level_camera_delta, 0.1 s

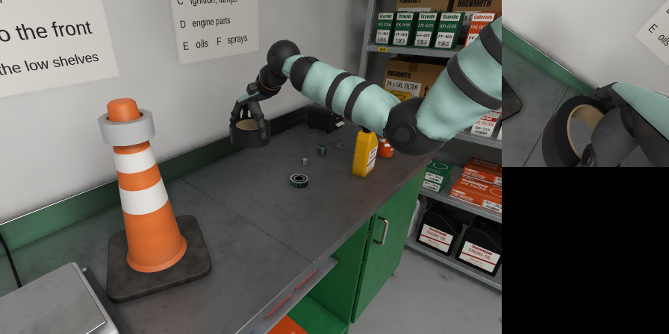R -15 323 805, -1 100 2, -63 -2 78, 96, tips 14 -13 122, 27 113 121, 5 112 124, -16 106 121, -39 99 104. Base. Camera 645, -2 48 88, 100 3 0

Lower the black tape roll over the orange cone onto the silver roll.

R462465493501494502499t498518502i498475507m500481502r501493502l500500500 B500500500
